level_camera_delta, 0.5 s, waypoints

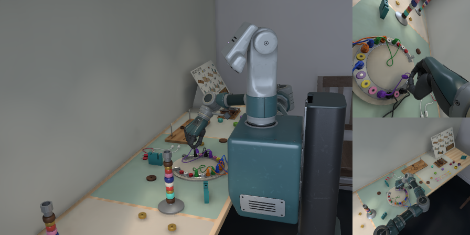R 44 632 1450, -15 98 13, -69 0 -72, 0, tips 18 39 107, 19 50 108, 7 46 62, -10 44 55, -22 42 51. Base. Camera 699, -2 32 95, 100 6 0

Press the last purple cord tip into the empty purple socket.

R565489482536475545500t502517489i504484487m500499501r499500499l501501499 B500500500
